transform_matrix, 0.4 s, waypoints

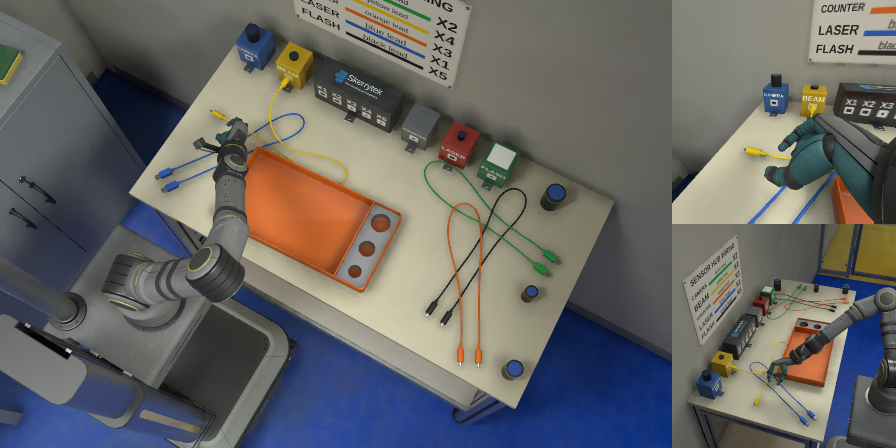R 492 76 76, 10 69 -72, 99 -14 0, 15, tips 13 20 104, 13 59 105, 5 36 62. Base. Camera -44 -604 1619, 28 20 -94, 50 -87 -3
matrix: 0.104 0.990 0.099 0.492 0.711 -0.144 0.689 0.076 0.696 -0.002 -0.718 0.076; gripper: 0.015; thumb: 0.013 0.020 0.104; index: 0.013 0.059 0.105; middle: 0.005 0.036 0.062
base: 0.000 0.000 0.000

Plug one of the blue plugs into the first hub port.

matrix: -0.251 0.938 -0.240 0.442 0.676 0.348 0.650 0.089 0.693 0.001 -0.721 0.076; middle: 0.005 0.036 0.063
